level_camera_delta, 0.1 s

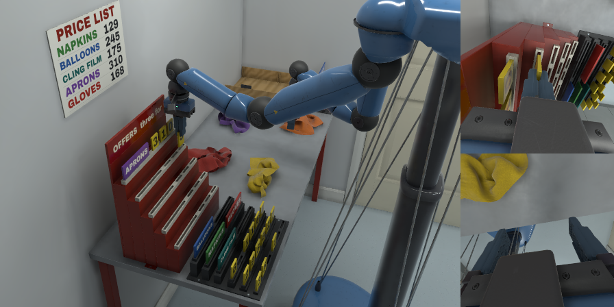R 273 886 1634, 0 100 0, 34 0 94, 94. L -165 770 1336, -1 100 0, 94 1 -34, 5. Base. Camera 1097, 1 54 84, 100 -1 0

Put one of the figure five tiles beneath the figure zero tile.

R501499499 L498504500500500499495 B500500500
